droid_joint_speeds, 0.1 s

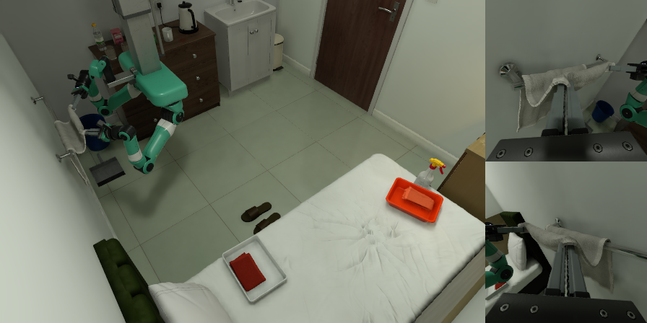R joints 22 54 128 -106 101 25, 416 -122 1085, 62 77 -18, 67 -63 -38, 3. L joints 22 54 129 -107 102 26, 417 120 1085, 62 -76 -19, -67 -64 38, 3. Torso joints 48. Base. Camera 438 1489 2087, -38 -56 -74, -81 59 -2

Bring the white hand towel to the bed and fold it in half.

[-0.07, 0.60, -0.56, -0.02, 0.03, 0.15, 1.00, -0.08, 0.53, -0.50, -0.06, -0.02, 0.11, 1.00, -0.001, 0.000, 0.000, 0.00]
